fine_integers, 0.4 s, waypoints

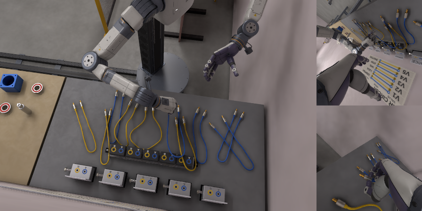R 408 -425 76, 1 2 -100, 70 71 3, 2, tips 17 35 105, 19 57 108, 7 45 63, -10 43 56, -22 41 51. L 539 -250 330, 55 -84 2, 71 48 52, 96, tips 15 12 123, 21 -106 124, 4 -106 125, -13 -107 122, -28 -104 102. Base. Camera 680 -779 1184, -27 28 -92, 74 67 -1
40773,-42460,7634,11948,28999,421,155,1738,3483,10539,1855,5745,10768,667,4532,6268,-999,4259,5577,-2182,4147,5076,53938,-25004,33036,10873,11177,-3473,9600,1504,1204,12307,2111,-10570,12422,395,-10624,12529,-1255,-10687,12156,-2815,-10441,10220,0,0,0

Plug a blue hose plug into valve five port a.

40643,-45286,10634,10797,26274,-1431,0,1985,5035,9732,2171,4318,9888,669,4457,6245,-1014,4282,5548,-2182,4247,5076,54035,-25038,32948,10873,11187,-3464,9600,1502,1197,12309,2111,-10565,12424,395,-10619,12530,-1256,-10691,12154,-2815,-10438,10222,-4,4,-1
